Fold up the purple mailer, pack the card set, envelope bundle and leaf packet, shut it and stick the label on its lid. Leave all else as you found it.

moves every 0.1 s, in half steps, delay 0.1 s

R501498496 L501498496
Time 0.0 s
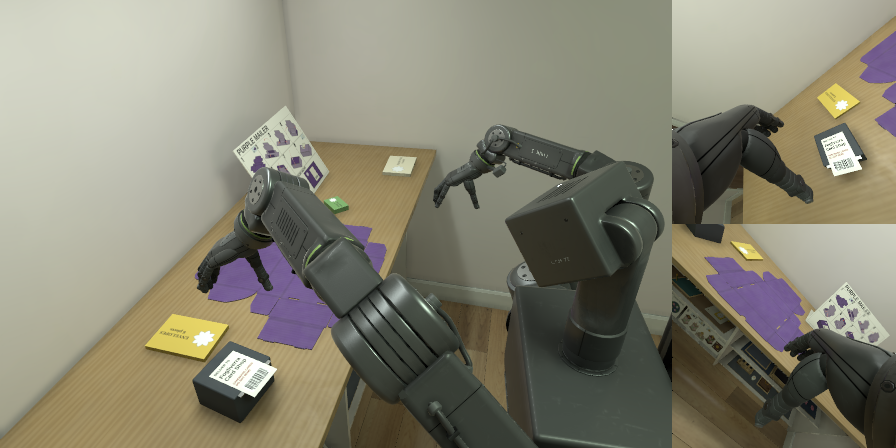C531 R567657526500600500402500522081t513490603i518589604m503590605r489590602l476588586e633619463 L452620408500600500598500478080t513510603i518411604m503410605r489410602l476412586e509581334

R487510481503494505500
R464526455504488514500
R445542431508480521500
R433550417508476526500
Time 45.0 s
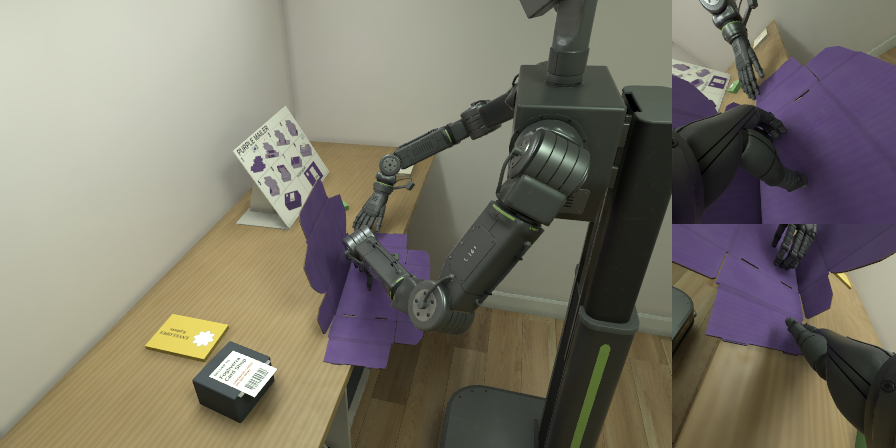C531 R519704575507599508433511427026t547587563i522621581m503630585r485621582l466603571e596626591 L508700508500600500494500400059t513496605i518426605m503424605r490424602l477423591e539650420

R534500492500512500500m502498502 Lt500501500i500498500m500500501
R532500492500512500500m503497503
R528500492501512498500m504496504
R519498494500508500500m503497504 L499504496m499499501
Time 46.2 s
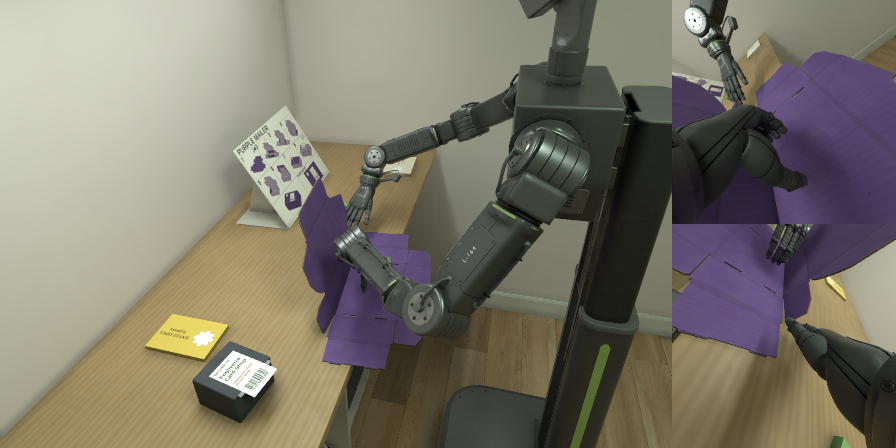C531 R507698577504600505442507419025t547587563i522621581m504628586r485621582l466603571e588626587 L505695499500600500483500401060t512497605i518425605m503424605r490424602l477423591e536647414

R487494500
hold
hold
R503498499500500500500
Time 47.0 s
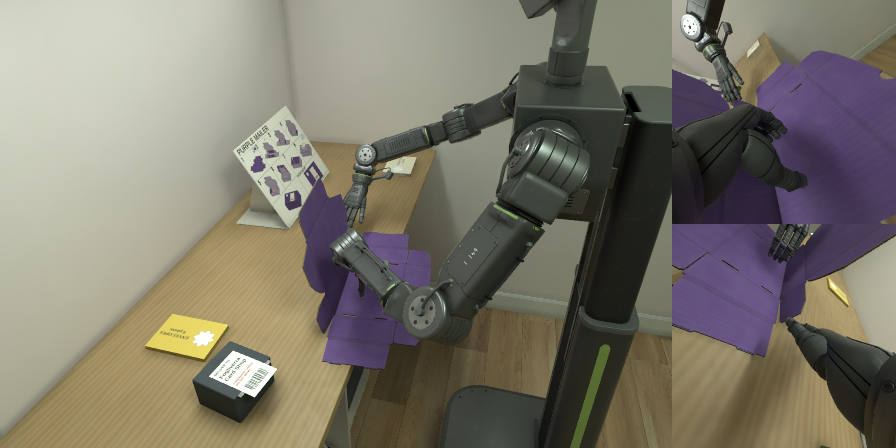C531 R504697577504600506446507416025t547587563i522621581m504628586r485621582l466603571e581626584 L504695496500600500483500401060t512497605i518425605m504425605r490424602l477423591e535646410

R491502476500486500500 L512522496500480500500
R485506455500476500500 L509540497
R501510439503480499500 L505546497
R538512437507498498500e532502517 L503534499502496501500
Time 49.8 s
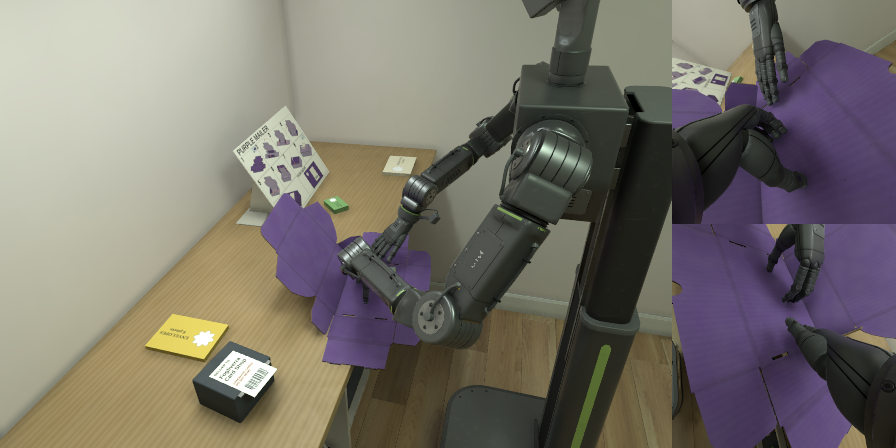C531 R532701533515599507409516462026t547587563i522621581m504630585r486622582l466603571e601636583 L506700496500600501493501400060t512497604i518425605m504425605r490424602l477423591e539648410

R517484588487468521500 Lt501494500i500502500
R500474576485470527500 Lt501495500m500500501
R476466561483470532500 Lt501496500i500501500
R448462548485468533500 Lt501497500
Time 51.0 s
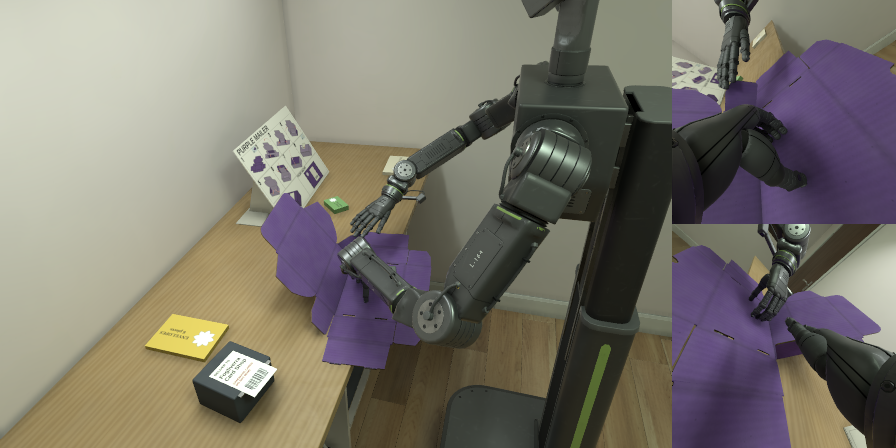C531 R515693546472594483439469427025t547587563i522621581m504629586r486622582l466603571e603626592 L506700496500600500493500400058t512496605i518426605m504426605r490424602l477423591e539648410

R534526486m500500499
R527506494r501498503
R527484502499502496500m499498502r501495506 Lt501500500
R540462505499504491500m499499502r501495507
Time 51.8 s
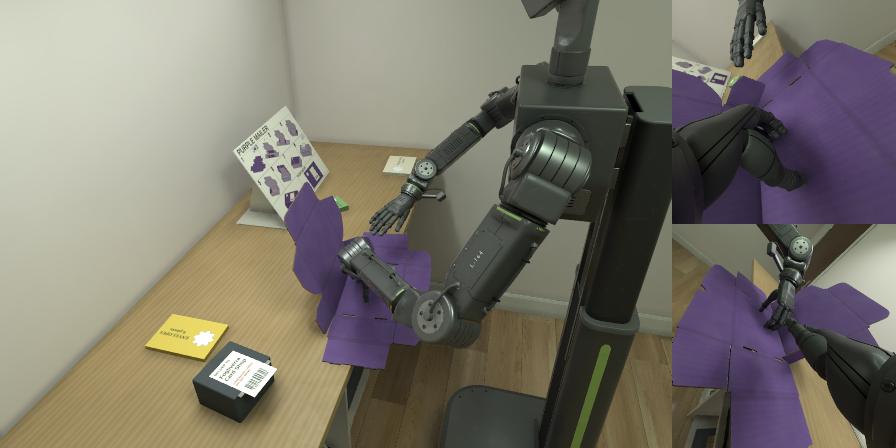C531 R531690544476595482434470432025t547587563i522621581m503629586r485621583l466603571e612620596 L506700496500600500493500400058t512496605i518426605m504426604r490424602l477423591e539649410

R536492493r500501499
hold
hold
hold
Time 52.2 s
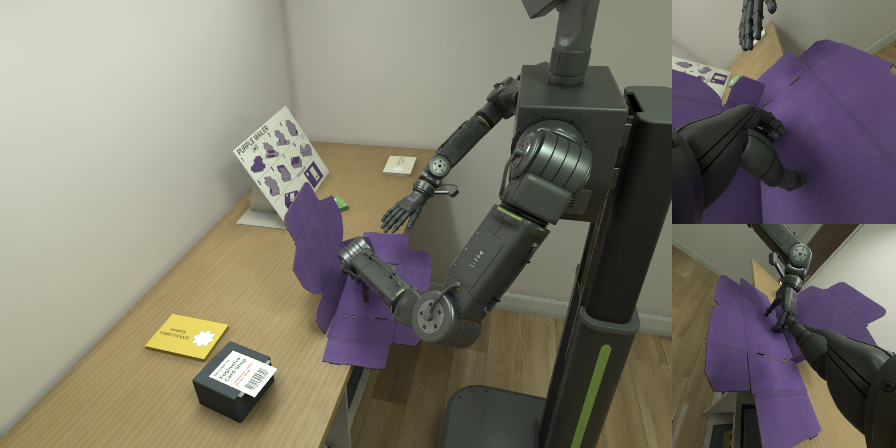C531 R538688544479596481430472434025t547587563i522621581m503629586r485622582l466603571e616613599 L506700496500600500493500400058t512496605i518426605m504426604r490424602l477423591e539649410

R535524484503502499500
R569546468503504497500
R600566453
R609568445501504498500
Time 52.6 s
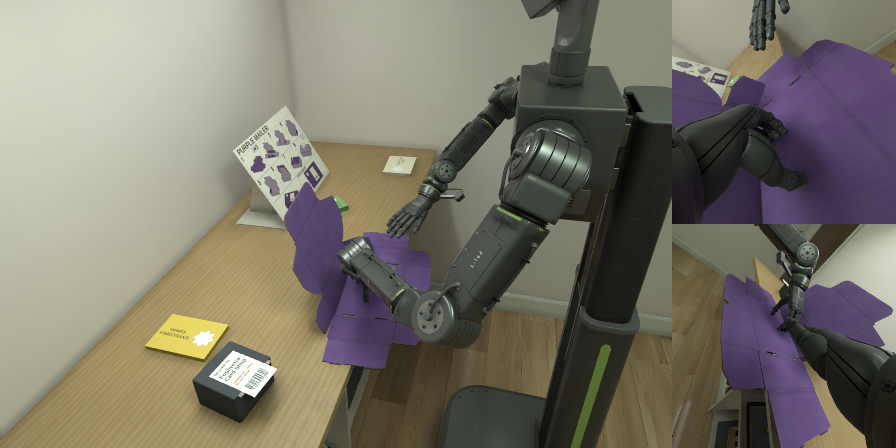C531 R543692541480596482429473435025t547587563i522621581m503629586r485622582l466603571e617614599 L506700496500600500493500400058t512496605i518426605m504426604r490424602l477423591e539649410

R607568438499502502500
R601566430496502505500
R593562417490500511500
R584562405486500516500
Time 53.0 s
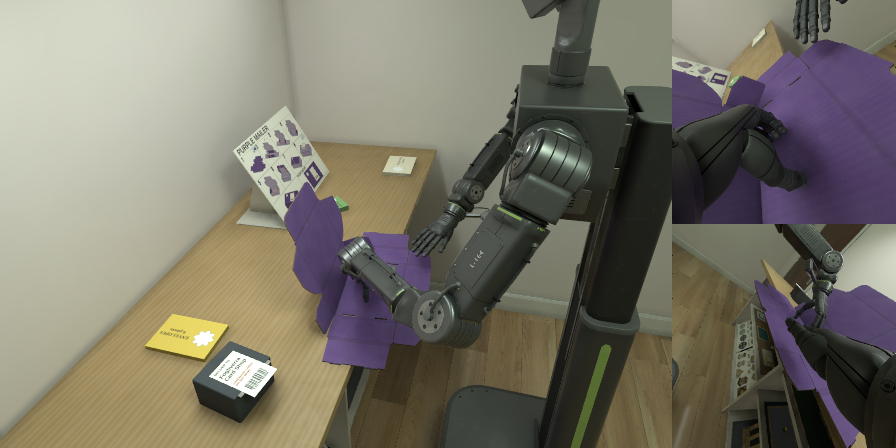C531 R560703531479596481428472436025t547587563i522621581m503629586r485622582l466603571e630622593 L506700496500600500493500400058t512496605i518426605m504426604r490424602l477423591e539649410

R567566404483498520500
R547574408480496521500
R514584427480494521500
R480584447484492518500
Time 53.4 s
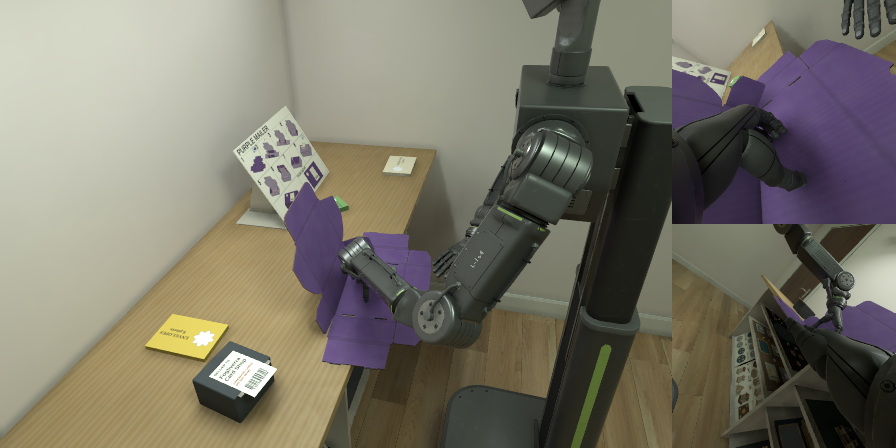C531 R570714516469591472433458439025t547587563i522621581m503629586r485622582l466603571e635632584 L506700496500600500493500400058t512496605i517426605m504425604r490424602l477423591e539649410

R454550468
R447508482497498501500
R458462493507502492500
R476434496513506485500
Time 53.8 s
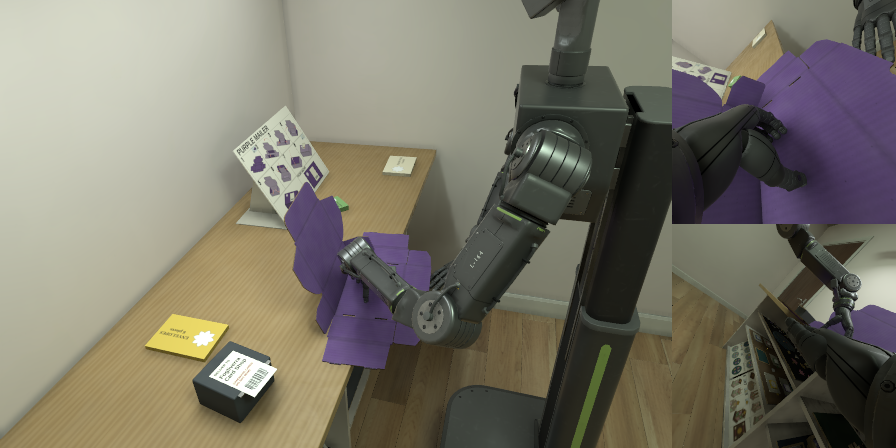C531 R564721511464587466437451440025t547587563i522621581m503629586r485622582l466603571e625641579 L506700496500600500493500400058t512496605i518426605m504426604r490424602l477423591e539649410

R485418501516506482500
R484412505516504482500
R471414511516504482500
R461418515518502483500
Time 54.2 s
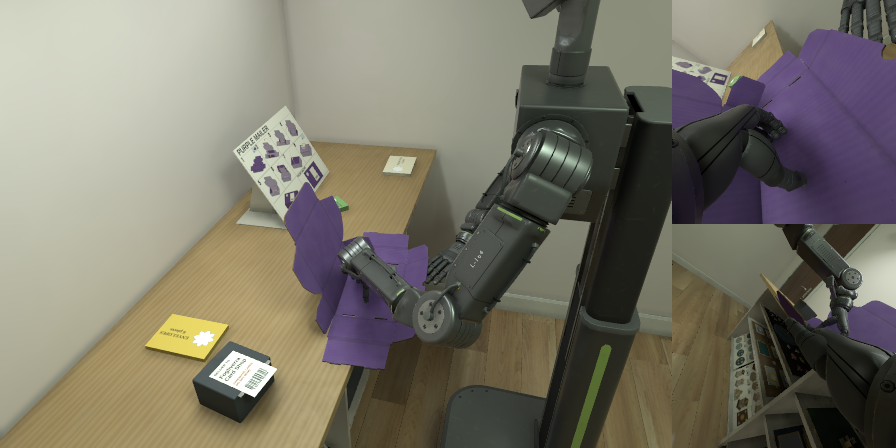C531 R561710511473593474431462438025t547587563i522621581m503629586r485622582l467601574e635639578 L506700496500600500493500400058t512496605i518426605m504426604r490424602l477423591e539649410

R449428519518502483500
R438438522518502483500l499504495
R429454523518504483500l498505495
R425468522519506481500r499501499l497506494
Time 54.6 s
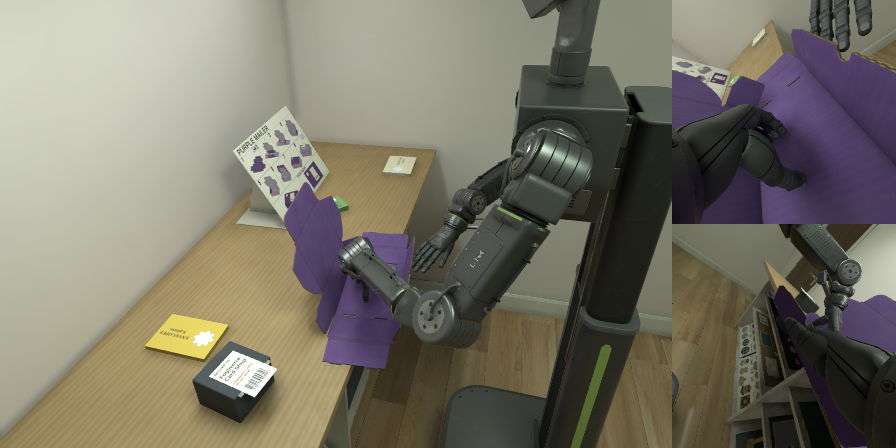C531 R554699514483597484427476436025t547587563i522621581m503629586r486621583l469600575e638640574 L506700496500600500493500400058t512496605i517425605m504425604r490424602l477423591e539649410

R429482519520510477500l496505494
R436494515521512475500l496504495
R450508511517512480500r498501498l497500499
R462522506513508487500r496501498
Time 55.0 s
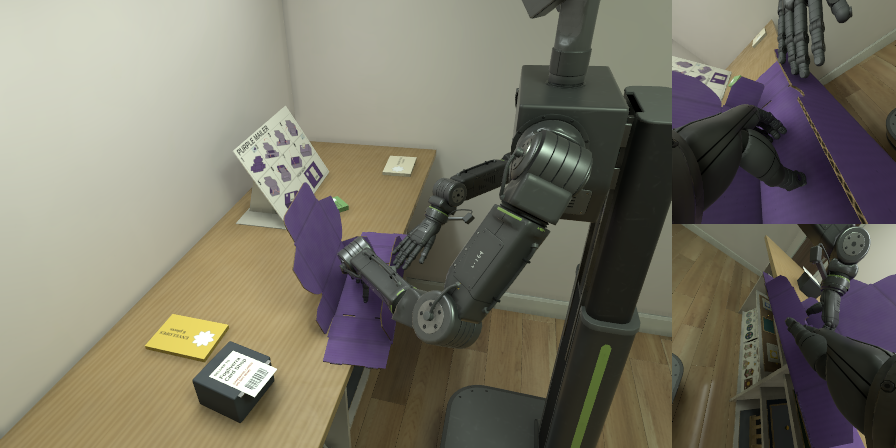C531 R544696518494600495422492437025t547587563i522621581m503629586r489621583l466605569e629646571 L505700496500600500493500400058t512496605i517425605m504425604r490424602l477423591e539649410

R477532505r496501498l501498502
R487534502r493501499
R494528500m500501499r493499501
R496522499501502496500m500499500r491499501
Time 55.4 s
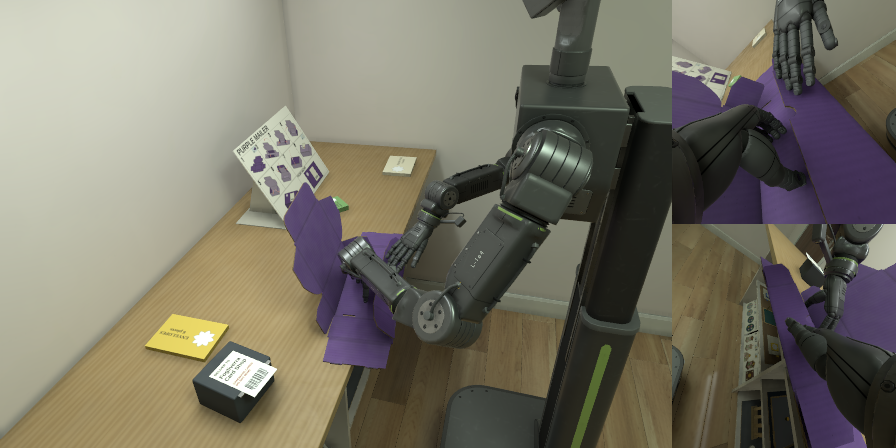C531 R541699519496600498421496439026t547587563i522621581m504630584r490624579l466603571e625649569 L506700496500600500493500400058t512496605i517425605m503425604r490424602l477423591e539649410

hold
Rm500498502r492499502
Rr492498502
Rm500497504r492496504
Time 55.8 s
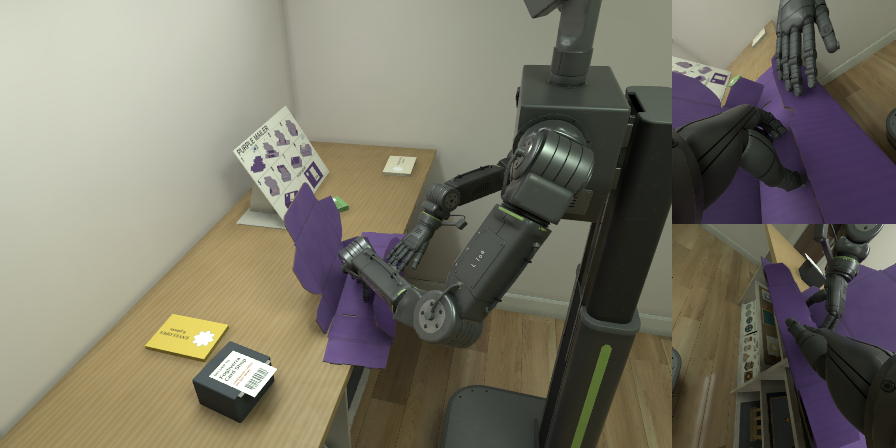C531 R541701519495600498421495439026t547587563i522621581m504631583r489626577l466603571e625649568 L506700496500600500493500400058t511496605i517425605m504425604r490424602l477423591e539649410

R492512499m499498503r491496505
R492518499m499497504r491496505
R492522499m499496504r490494506
R492524499m499496505r490492508
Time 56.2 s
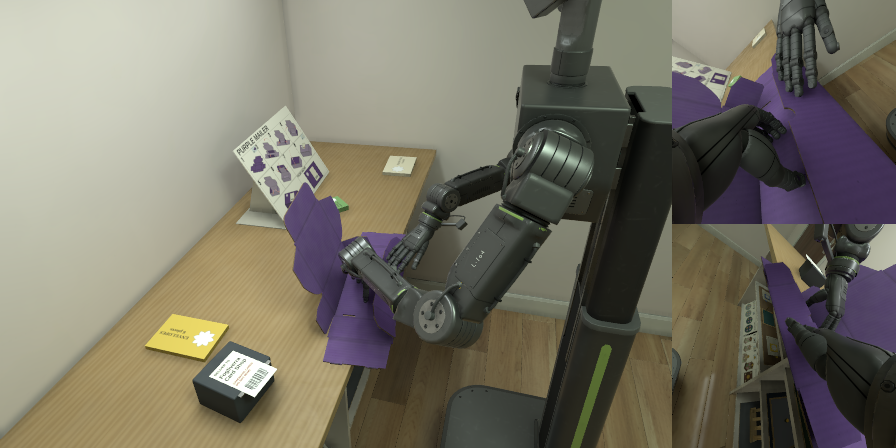C531 R541701519495600497421494439026t547587563i522621581m504631583r489625577l466603571e625649568 L506700496499600500493500400058t511496605i517425605m503425604r490424602l477423591e539649410

R494524500m499495505r490492508
R494522500r489491510
Rm500494507r489490511
Rr489489511
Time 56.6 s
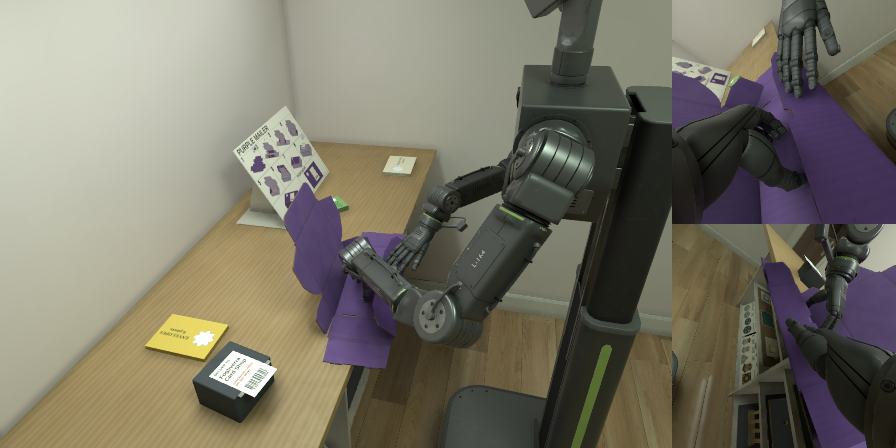C531 R541702519493600497421492439026t547587563i522621581m503631582r487626577l466603571e626649568 L506700496499600500493500400058t510495604i517425605m503425604r490424602l477423591e539649410

Rr488490510
Rm501493508r488489511
Rr488488511
Rm501493508r488488512
Rm501493508r488487512
Rr488486513
Rr488485514
Rm500493507
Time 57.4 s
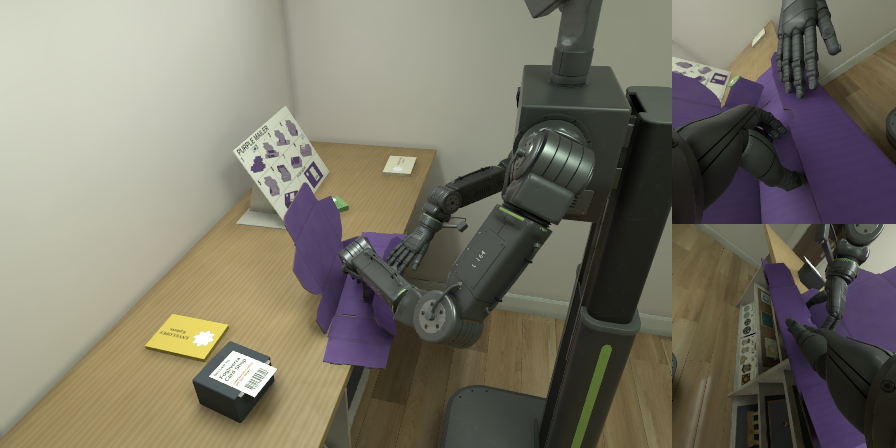C531 R541701518492600497422492438025t547587563i522621581m504629586r486625578l466603571e626649568 L506700496499600500493500400058t510495604i517425605m503425605r490424602l477423591e539649410

Rr488485514
Rm500495505
Rm500494505
Rr489484513
Rm500495505
Rm499496505
Rr489482515
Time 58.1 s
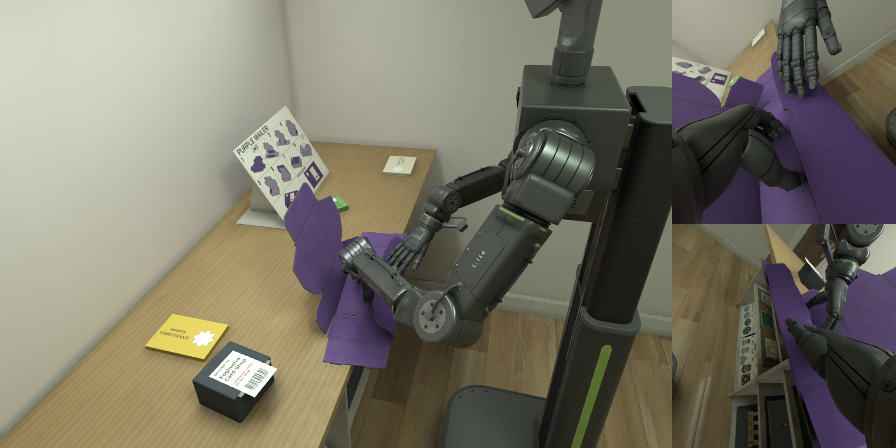C531 R541701518492600497422492438024t547587563i522621581m505627587r485624579l466603571e626649568 L506700496499600500493500400058t510495605i517424605m503424605r490424602l477423591e539649410

Rr489482515
R494518504m498496503
R494516504r490481515
R494504506m498497503
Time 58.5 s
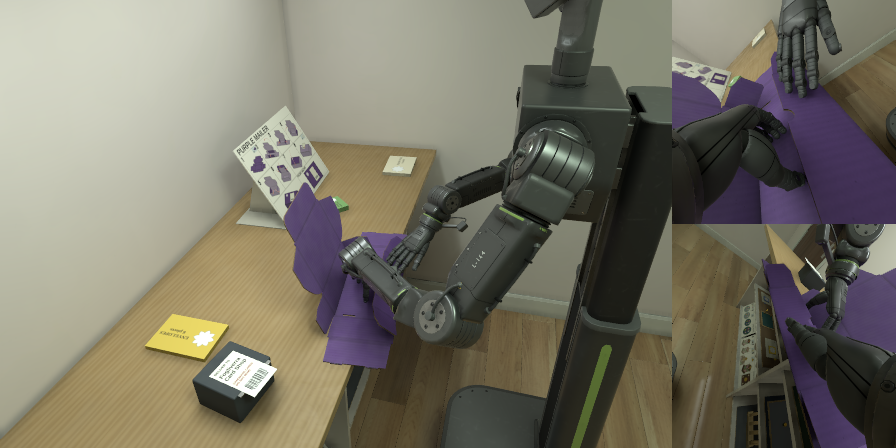C531 R541701518492600497422492438024t547587563i522621581m505627587r485624579l466603571e626649568 L506700496499600500493500400058t510495605i517424605m504424605r490424602l477423591e539649410

R496488507505504485500m498496504r490481515
R505472510504500487500m498497503r491479516
R521464513501496492500m498499501r490483514
R544464521500490494500m500504496r492485511
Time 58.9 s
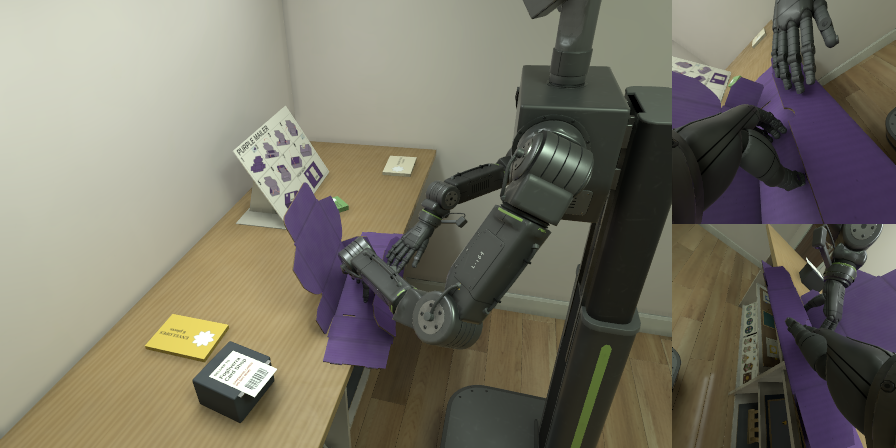C531 R541698519494600498423495437022t547587563i522621581m503623591r481615588l466603571e625649569 L506700496500600500493500400058t511495605i517424605m504424604r490424602l477423591e539649410

R563468527499486496500m501505495r493489507
R577474536502482494500r500499501
R582480544503480492500m501502498r502504498
R581484560505480491500r503506496
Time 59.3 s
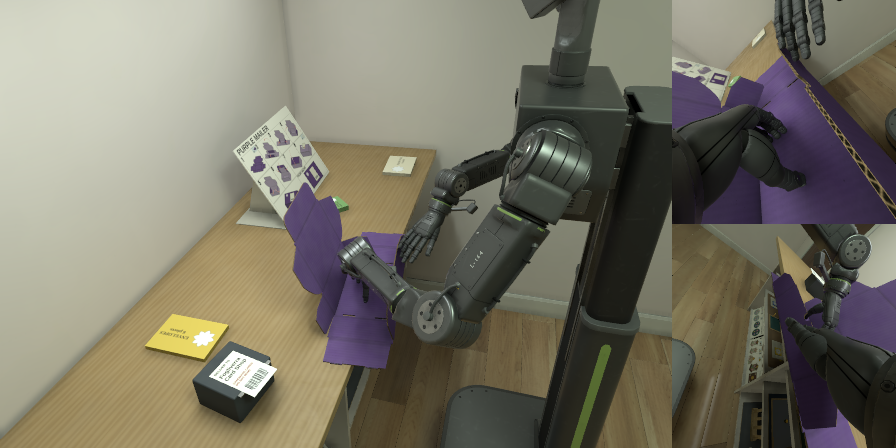C531 R551692523496600498428496431025t547587563i522621581m503628586r475604595l466603571e630641577 L506700496500600500493500400058t511496605i518425605m504425604r490424602l477423591e539649410

R577486578505480491500r506510493
R574488596507480492500r507511491
R569490611506478494500r506509493
R553492600506482496500r504507494
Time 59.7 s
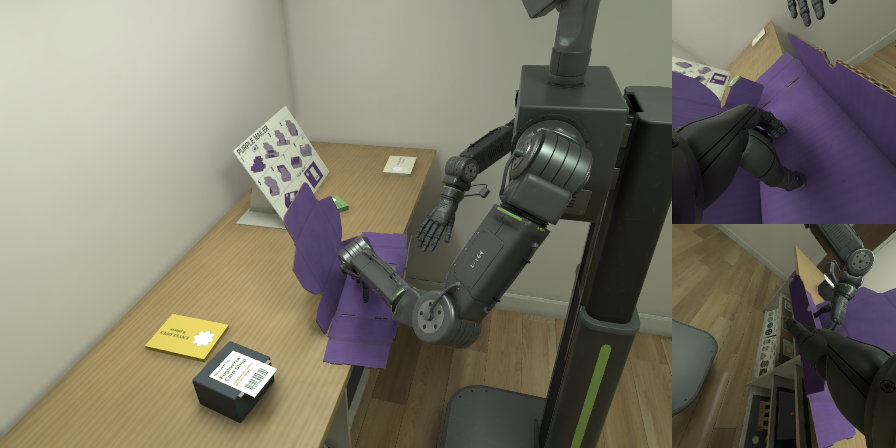C531 R563690536500600501436501423025t547587562i522621581m504629585r483616587l466603571e635624590 L506700496500600500493500400058t511496605i518425605m504425604r490424602l477423591e539649410

R532494569
hold
Rr500501498
R500500500501500498500
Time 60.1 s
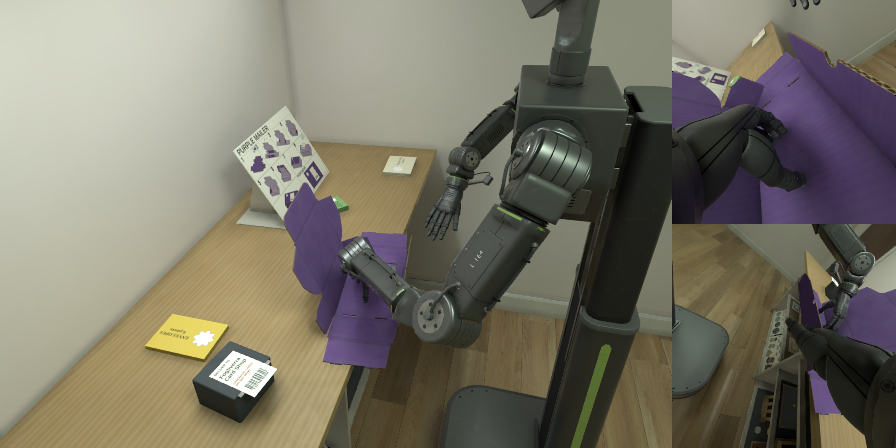C531 R569689547501600503441503419025t547587562i522621581m504629585r485622582l466603571e635607597 L506700496500600500493500400058t511496605i518425605m504425604r490424602l477423591e539649410

hold
Rr500501499
Ri500501499
Rt509493504i499497504m500498502r500501499
Rt519472517i498487513m500489510r501495505l501499502
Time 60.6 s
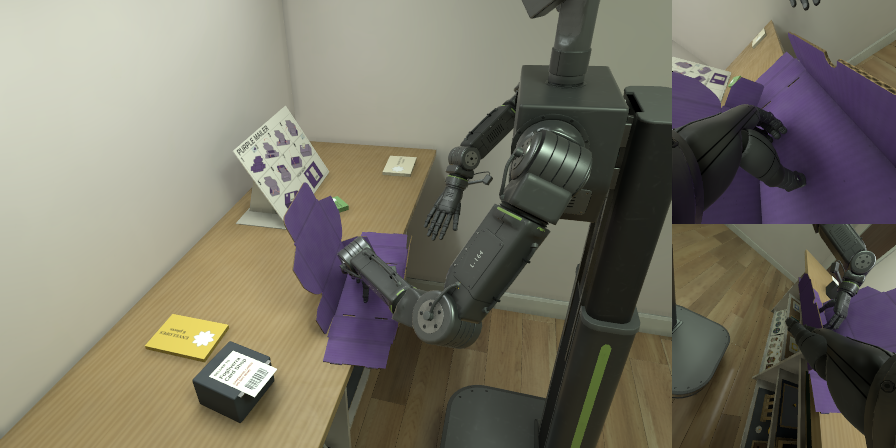C531 R569689547502600503441503419025t547587562i522621581m504629585r485621583l466603571e635607598 L506700496500600500493500400058t511496605i518425605m504425604r490424602l477423591e539649410

Rt511448532i496476519m500479515r502487511l503497505
Rt482429537i496475517m500469516r503477516l506491510
Rt451428525i498481511m500472510r503476513l507490510
Rt455455511i499490505r502483508l507489509
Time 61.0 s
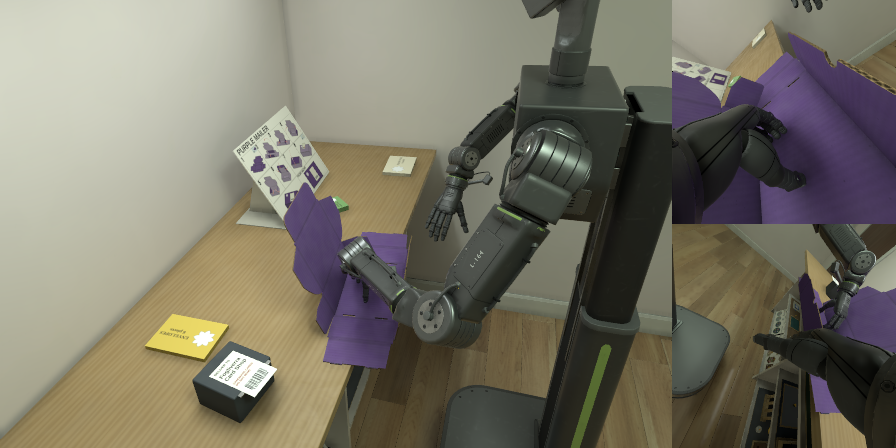C531 R569689547502600503441503419052t560538594i519599600m504607601r487608594l470599576e635607598 L506700496500600500493500400058t511496605i518425605m504425604r490424602l477423591e539649410

Rt472475499r501491503
Rt489490497l502496503
R497500497499502502500t496498499i500498501m500497500r500496500l501497502
R483510488491510508500t498505501i500496501m500499500l501497502
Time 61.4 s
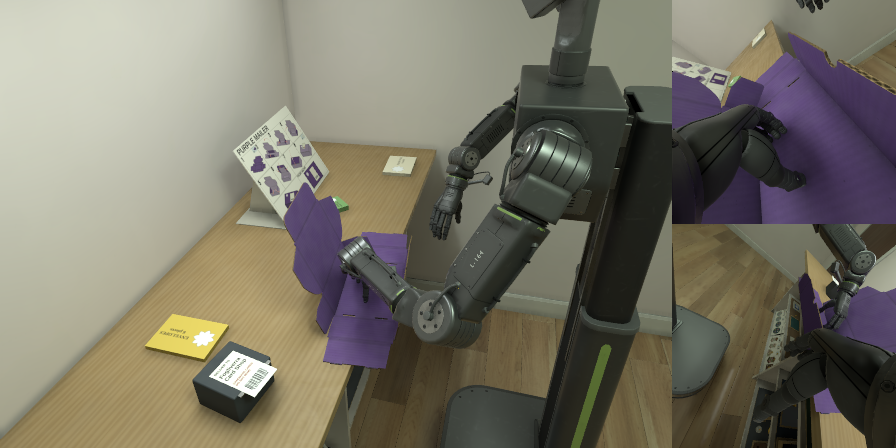C531 R569689547502600503441503419081t514491604i518589604m504590605r489590602l476588585e635607598 L506700496500600500493500400058t511496605i518425605m504425604r490424602l477423591e539649410

R467520479484518516500t500514503i500493502m500497500r500494500l501496503
R455528470477526520500t500503501i500497500m500496500r500496500l500498501
R447532470475530523500t500500499i500500499m500495500r500495500l500498501
R440532472476530522500t500499499i500502499m500495500
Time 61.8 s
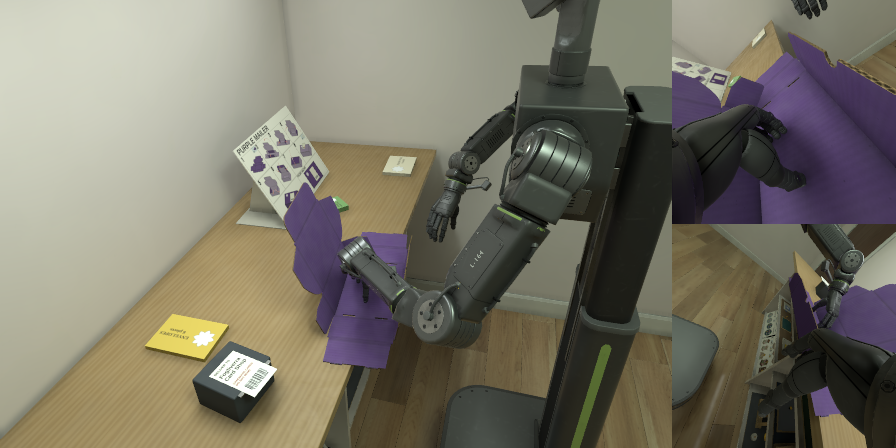C531 R565692544496600496435494424071t513499606i517580607m504586605r489584602l477584588e636612596 L506700496500600500493500400058t511496605i518425605m504425604r490424602l477423591e539649410

R432532477482530517500t500500499i500503499
R415526489494530506500i500503498
R401520499504528493500t500499499i500504498l500499501
R396516495514528484500t500506501i500504499m500497500l500498501
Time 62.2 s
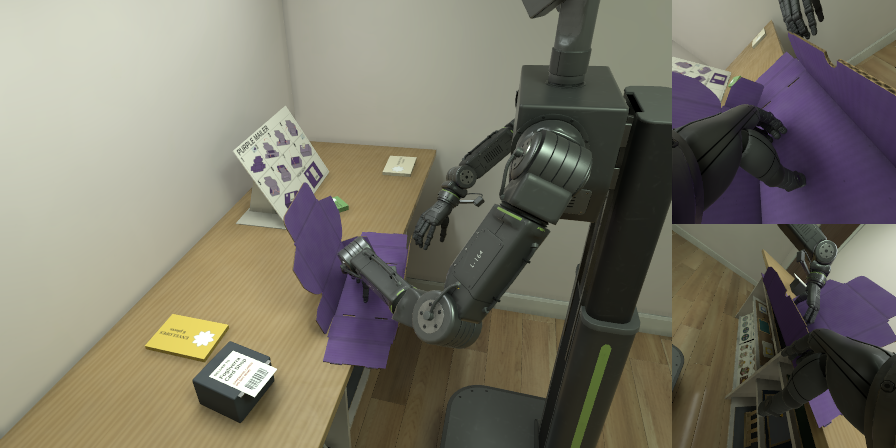C531 R554697540485598487425480437070t513498605i517579607m504581605r489581602l477583588e636624590 L506700496500600500493500400058t511496605i518425605m504425604r490424602l477423591e539649410

R397510485518524478500t500516501i500498500m500495500
R409508464516516476500t501524500i500493501m500493500
R423504447510504476500
R444502433504488476500t499486499i501507498m499507500
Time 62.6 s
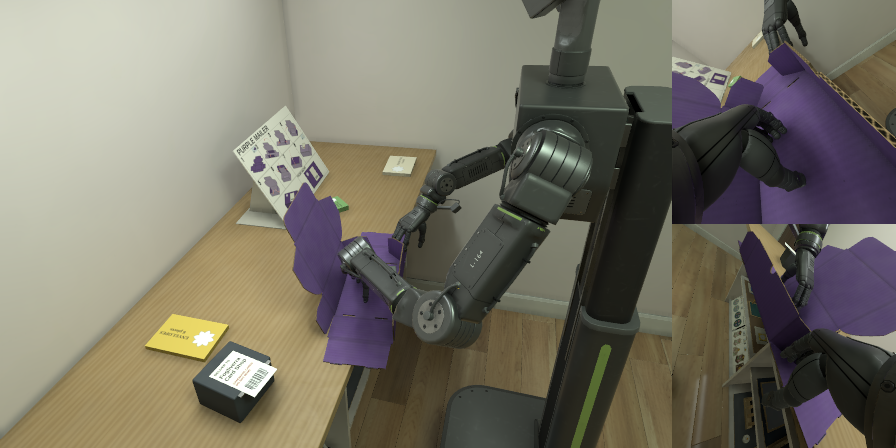C531 R539699539494600495416492446050t513512606i517574608m504575606r489581602l477580590e628640579 L506700496500600500493500400058t511496605i517425605m504425604r490424602l477423591e539649410

R462500429497474478500i501511497m499510499
R485498430496462482500i500510497m499509499
R500498435495458484500t500493499i501509496m500502499
R509496446496460488500i501509495m500499500
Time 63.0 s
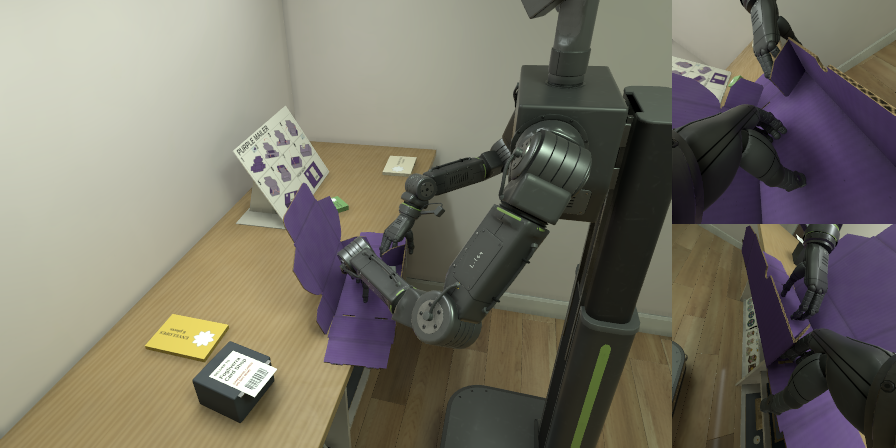C531 R531700529507600495421502438066t512501605i517576608m503582605r489581602l477580590e614647574 L505700496500600500493500400058t512496605i517425605m504425604r490424602l477423591e539649410

R512496458495468490500i501507495
R509498473496480494500m500499501
R504500489499492497500i501502499
R497500509501508503500i501500500
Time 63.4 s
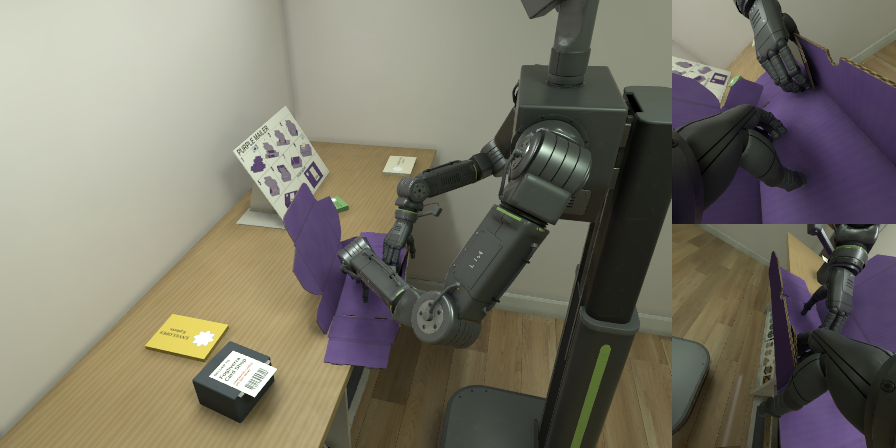C531 R533699521514599495435505424072t512498605i517584603m503581605r489581602l477580590e607647573 L505700496500600500493500400058t512496605i517425605m504425604r490424602l477423591e539649410

R491500528503524505500i501499501
R491502547505534510500i501498502m500499500e539498502
R493502561508540513500i500497502
R503500573509534518500i500496502
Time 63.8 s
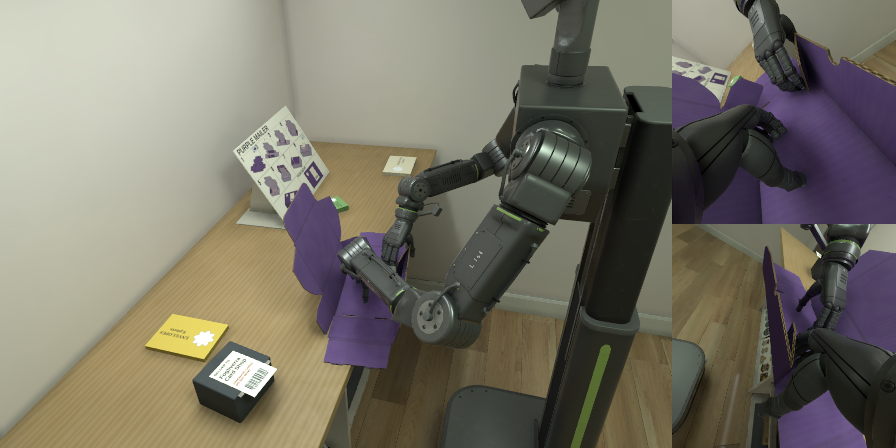C531 R532699524511599495428504430072t512498604i518585603m503581606r489581602l477580590e610647573 L505700496500600500493500400058t512496605i517425605m504425604r490424602l477423591e539649410

R509496583511524518500
R506488584507502517500
R499482580504482512500i499499500
R494484555500478506500
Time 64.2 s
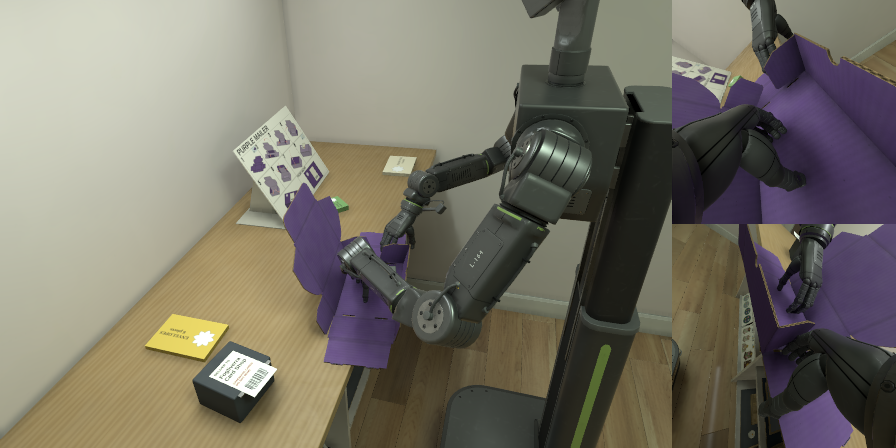C531 R532699537501600498419500442070t512498604i518581605m503581605r489581602l477580590e618644577 L506700496500600500493500400058t511496605i517425605m504425604r490424602l477423591e539648410

R496488532
hold
R499498502
hold
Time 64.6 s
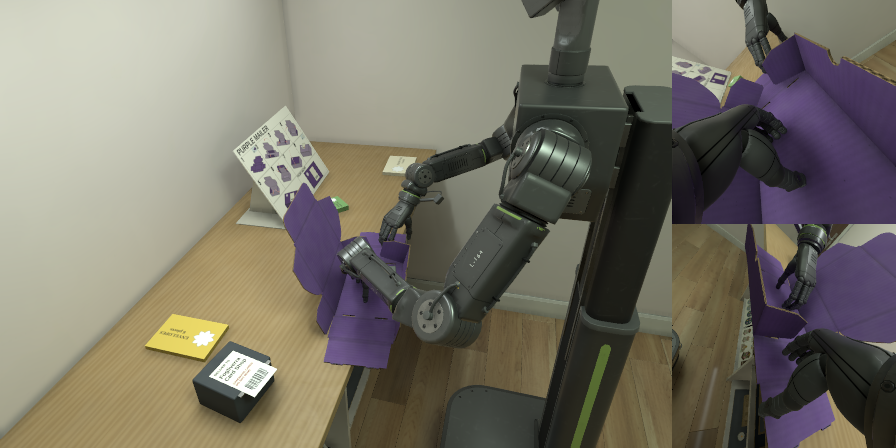C531 R532697544498600498425498434070t512498604i517580605m503581605r489581602l477580590e618639582 L505700496500600500493500400058t512496605i517425605m504425604r490424602l477423591e539648410

hold
R472498533506492500500
R446494567510486501500
R422490596514478502500
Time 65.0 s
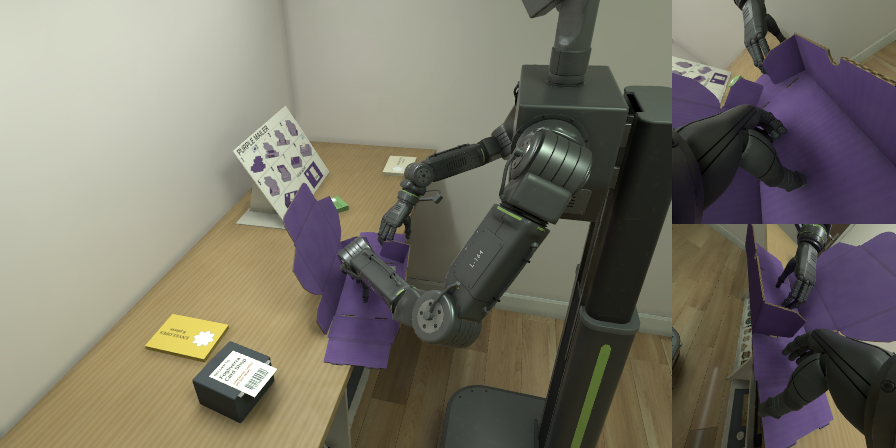C531 R530697546499600500426499433070t512498604i517580605m503581605r489581602l477580590e617639582 L506700496500600500493500400058t511496605i517425605m504425604r490424602l477423591e539648410

R413490604516478503500
R405494597514480502500
R400502581512484502500 L502512494
R410514555 L502510494
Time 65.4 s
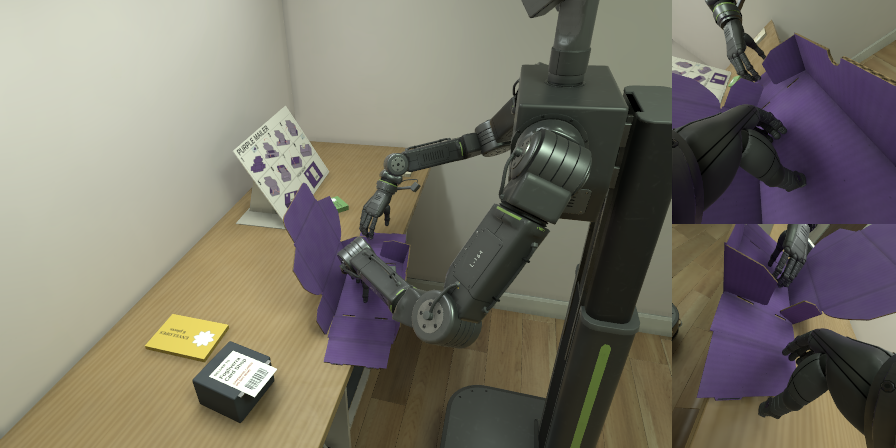C531 R516696563497600507434503425070t512498604i517580605m503581605r489581602l477580590e605637583 L505700496500600500493500400058t512496605i517425605m504425604r490424602l477423591e539648410

R431524530 L502508494
R462530513
R487530502
R507520498
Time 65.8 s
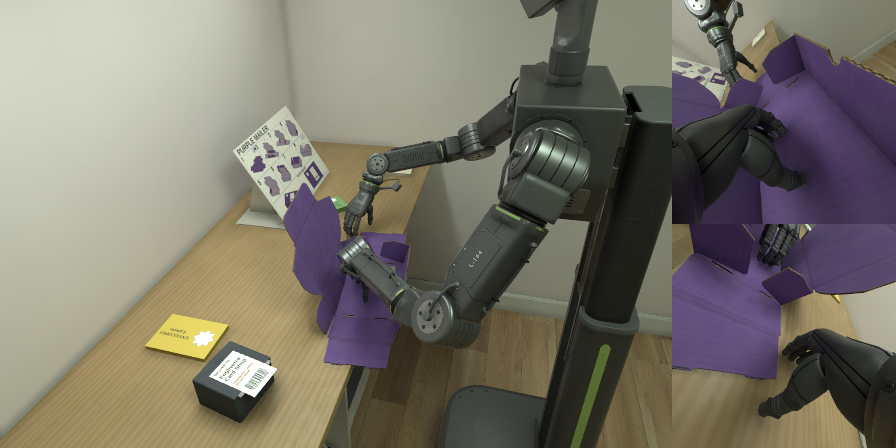C531 R505700569497600509437505423070t512498604i517580605m503581605r489581602l477580590e591638579 L505700496500600500493500400058t512496605i517425605m504425604r490424602l477423591e539648410

R518510496502502501500
R529508495503506499500 L503508497
R534508494503508499500i501500501
R535508495501510498500m502499500
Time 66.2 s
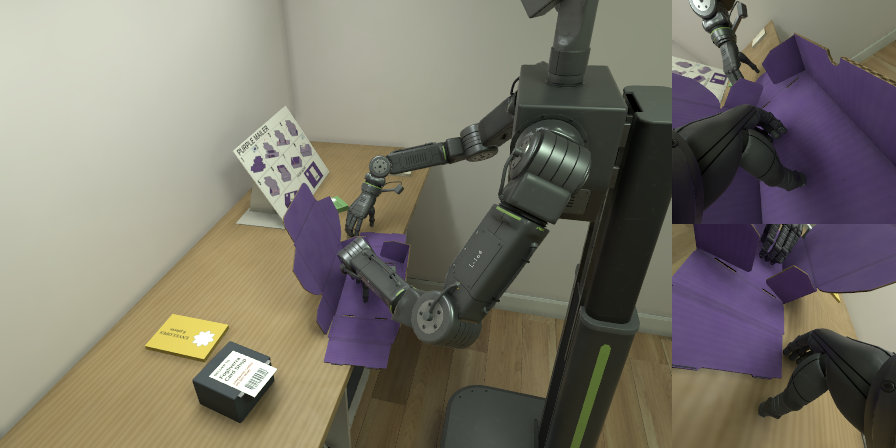C531 R507701568496599509435504424071t512498604i516582605m502582605r489581602l477580590e593638579 L506700496500600500493500400058t512496605i517425605m504425605r490424602l477423591e539648410

R537508495501512498500i502498501
R534508494501510496500i503496501
R529504495501508496500i503495501m501498501
R520494496501506496500i503494501m501497501
